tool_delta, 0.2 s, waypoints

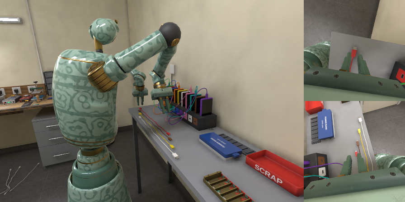R 62 284 833, 18 84 -52, -94 -1 -35, 17. L -105 362 1260, -6 98 19, 95 0 31, 21. Base. Camera 406, -1 26 96, 100 4 0

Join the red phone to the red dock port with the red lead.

R493501537501514500500 L500500500 B500500500
